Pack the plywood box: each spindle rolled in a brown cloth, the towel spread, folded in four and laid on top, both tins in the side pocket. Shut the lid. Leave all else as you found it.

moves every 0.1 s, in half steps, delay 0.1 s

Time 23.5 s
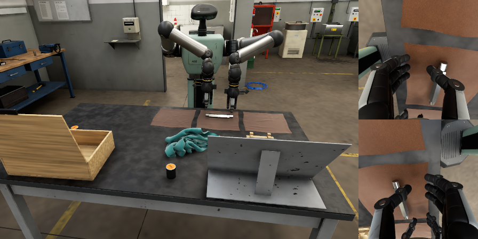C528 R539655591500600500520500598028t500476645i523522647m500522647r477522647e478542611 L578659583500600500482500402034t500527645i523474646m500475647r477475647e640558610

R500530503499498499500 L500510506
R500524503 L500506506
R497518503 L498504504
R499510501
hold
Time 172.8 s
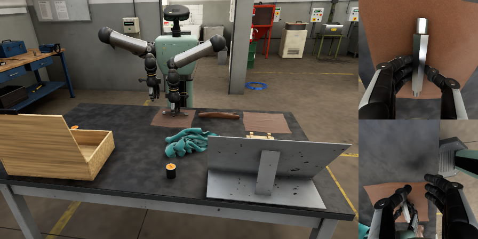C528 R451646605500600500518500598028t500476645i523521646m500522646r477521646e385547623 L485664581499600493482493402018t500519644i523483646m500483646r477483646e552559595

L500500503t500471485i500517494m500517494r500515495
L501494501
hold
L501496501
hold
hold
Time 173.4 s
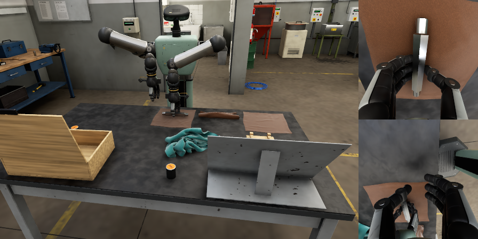C528 R451646605500600500518500598028t500476645i523521646m500522646r477521646e385547623 L485664581499600493482493402018t500519644i523483647m500483647r477483646e552559595

hold
L500500503t500472486i500516494m500516494r500514495
Lt500482492i500509496m500509496r500508497
Lt500498498i500499499m500498499r500498499
Lt500507500i500493500m500492500r500492500
Lt500508500i500492500m500492500r500492500
L503498503t500508501i500492501m500492501r500492501
Lt500505501i500493501m500493501r500494501
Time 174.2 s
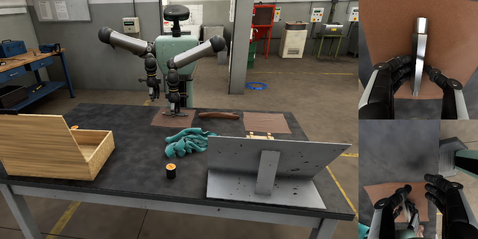C528 R451646605500600500518500598028t500476645i523521646m500522646r477521646e385547623 L485664581499600493482493402031t500525644i523476646m500476646r477476646e552559595

Lt500502500i500495500r500495500
Lm500496500r500496500
hold
Lr500499500
Lm500498500
Li500500501m500499501r500500501
hold
Li500501500m500500501r500501501
L501498501i500501500
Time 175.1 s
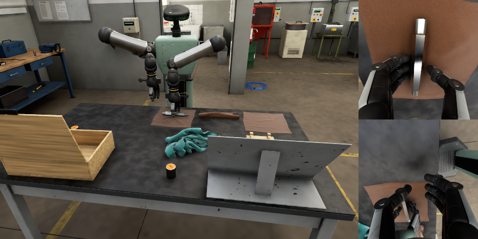C528 R451646605500600500518500598028t500476645i523521646m500522646r477521646e385547623 L485664581499600493482493402036t500527645i523473647m500473647r477473647e552559595

L501492501i500501500m500501500
L501486501i500501500r500501500
L501478501i500501500
L501476501501502501500i500501500m500501500
L500476503
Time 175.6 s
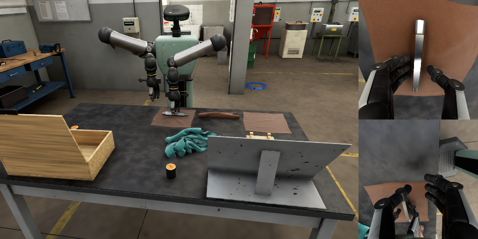C528 R451646605500600500518500598028t500476645i523521646m500522646r477521646e385547623 L485660581498600493481493402035t500527645i523474647m500474647r477474647e553557596

L501478501500500500500
L501486501
hold
hold
R516508499 L520496509503500500500i500501500m500501500r500502500
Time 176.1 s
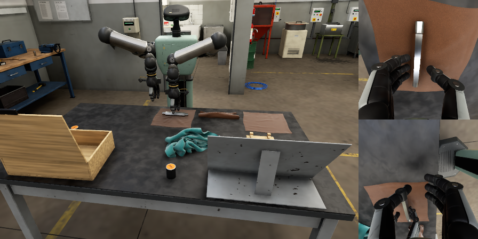C528 R451646605500600500518500598028t500476645i523521646m500522646r477521646e385547623 L485657581498600493481493402035t500527645i523475647m500474647r477474647e554556596

R533516497 L539494518507500499500t500497501i500503500m500504500r500504500
R543522496 L552494523507500499500t500494499i500504499m500504499r500504499
R545524496 L554494526507500499500t500499500i500501500m500502500r500502500
R544528494 L551498529t500499500m500501500r500501500
R541530497 L547502533504500499500t500491497i500505499m500505499r500506499
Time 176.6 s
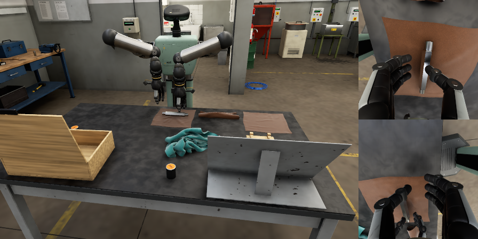C528 R461652603500600500518500598028t500476645i523521646m500522646r477521646e395551615 L498657587499600499481499402029t500524644i523477646m500478647r477478647e565555598

R535532497 L544510535t500500501i500501500m500501500r500501500
R533534497 L540516534r500499500e534504507
R524534499 L532522528t500503501
R516530499 L523522519m500498500
R508524500 L512520513m500499500
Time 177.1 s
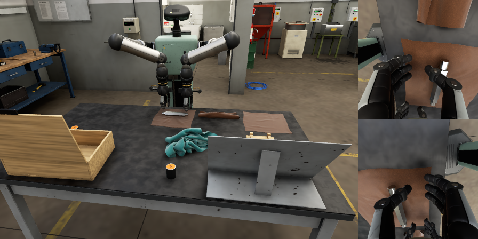C528 R468661602499600500518500598028t500476645i523521646m500522646r477521646e402555609 L507661593500600500481500402026t500523645i523479646m500479646r477478647e573556599

R506516500 L505514509
R503508503 L503508506
Re503496500
hold
hold
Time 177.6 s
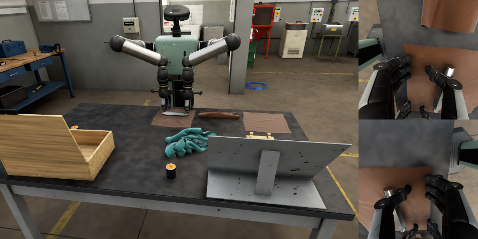C528 R469664602500600500518500598028t500476645i523521646m500522646r477521646e405557608 L508664595500600500481500402027t500523645i523479646m500478646r477478647e574558599

hold
hold
R499498501 L499498501
R497498500 L499498501
hold
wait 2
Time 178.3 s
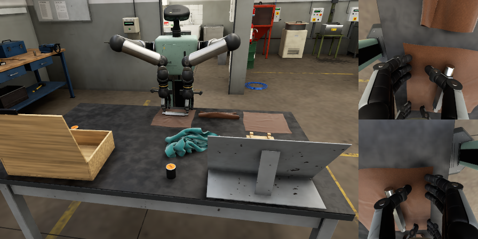C528 R469664602500600500518500598028t500476645i523521646m500522646r477521646e404557608 L508663595500600500481500402027t500523645i523479646m500478646r477478647e574558599

R501500501 L499500501
R500502503 L499502501
R500504503 L500504503
R500504503 L500504503
R501504501 L500504503
R501504501 L501504501
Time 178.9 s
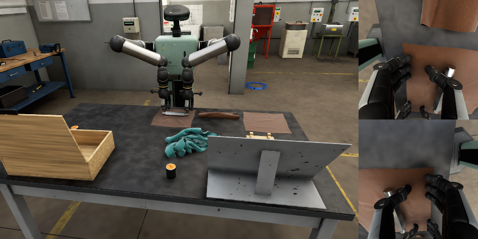C528 R469665602500600500518500598028t500476645i523521646m500522646r477521646e404558608 L508664595500600500481500402027t500523645i523479646m500478646r477478647e574559598

R500504503 L501506501
hold
R499504501 L501504501
Ri500501501 Lt500501501i500499501
Rm500501501
Ri500501501r500501501
Ri500502501 Lm500499501
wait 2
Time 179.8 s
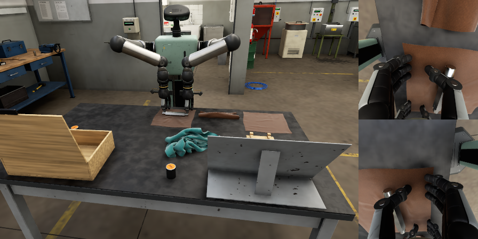C528 R469665602500600500518500598028t500476645i523521646m500522647r477522647e404558607 L508664595500600500481500402027t500523645i523478647m500478647r477478646e574559598

R500504500t500503500i500497500m500497500r500497500 L500504500t500497500i500503500m500503500r500503500
R499504499t500505500i500495500m500495500r500495500 L499504499t500495500i500505500m500505500r500505500
R499504496 L499504496
R499504496t500505500i500496500m500495500r500495500 L499504496t500495500i500505500m500505500r500505500
R499504496t500504500i500496500m500496500r500495500 L500504497t500495500i500505500m500505500r500505500
R499502496t500504500i500496500m500496500r500495500 L500504497t500496500i500505500m500505500r500505500
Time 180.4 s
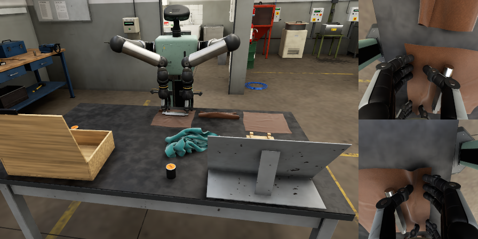C528 R469665601500600500518500598017t500481645i523516646m500516646r477516647e404559607 L507664593500600500481500402017t500518645i523484646m500483647r477483646e573559598

R497504497t500504500i500496500m500496500r500495500 L500504497t500496500i500505500m500505500r500505500
R497504494t500504500i500496500m500496500r500495500 L499504496t500496500i500505500m500505500r500505500
R497504494t500504500i500496500m500496500r500495500 L499504496t500496500i500504500m500505500r500504500
R499504496500502500500t500504500m500496500r500496500 L499504496t500496500i500504500m500504500r500504500
R497504497t500503501i500497501m500496501r500496501 L500504497t500496500i500504500m500504500r500504500
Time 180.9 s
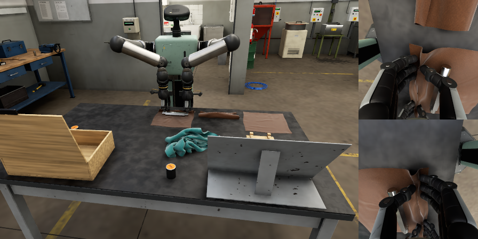C528 R469665599500600500518500598006t500487644i523510646m500510646r477509646e404559607 L507664592500600500481500402003t500512644i523491646m500491646r477490646e573559598

Rt500503501i500497501r500496501 Li500504500m500504500r500504500
Rt500503501i500497501m500496501r500496501 Lt500497500i500504500m500504500r500504500
R499504501t500505500i500495500m500495500r500494500 Lt500496500i500504500m500505500r500504500
Rt500505500i500495500m500494500 Li500504500m500505500r500504500
Rt500506500i500495500m500498499 Lt500501500i500504500m500501500r500504500
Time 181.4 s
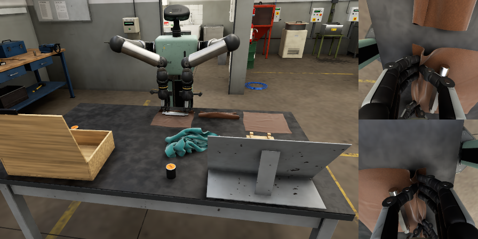C528 R468665599500600500519500598000t500491645i523506647m500507647r477503647e404559608 L507664591500600500481500402000t500510645i523496646m500493647r477495646e573559598

Rt500502499i500499500m500497499r500498499 Lt500494497i500502499m500504498r500502499
Rt500512495i500495498m500491497r500493497 Lt500483491i500507496m500511495r500508496
Rt500520488i500490495m500485494r500489494 Lt500473484i500512493m500516492r500512493
Rt500527484i500487493m500481492r500486493 Lt500471482i500512493m500518491r500513493
Rt500526484 Li500508496
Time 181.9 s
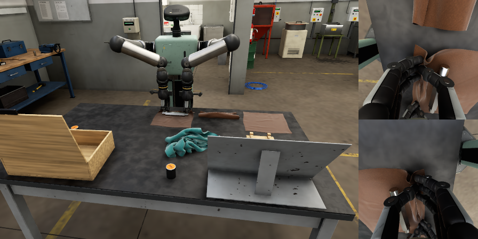C528 R468665598500600500519500598000t500494645i523497644m500508648r477496645e404559608 L507664591500600500481500402000t500505643i523505642m500493647r477503643e573559598

R498504504i500495497 Lt500480487r500506497
R499500501t500517489 L501500501
R499496499r500497498 L500496500501500499500m500521491
R497490494503500500500 L499490496503500500500
R496484493 L497484491503500500500m500523490
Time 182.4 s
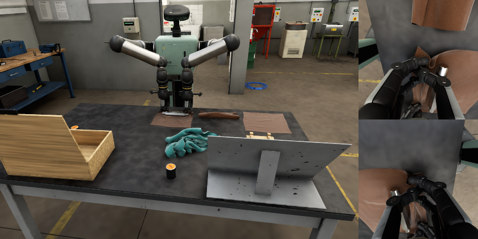C528 R468664598500600500519500598000t500502641i523491640m500511649r477490642e404558608 L507664591500600501481501402000t500497639i523511639m500489648r477511639e573559598

R496478490503498500500m500478490 L495480489504500499500t500485490m500524490
R498478489503498500500 L493480487t500485490
R496482484504500499500 L495482483504500499500i500501500
R496484481506500497500 L496484481506500497500t500484489m500526489r500501500
R496486479507500499500t500515490 L496486481507498499500i500502500r500502500
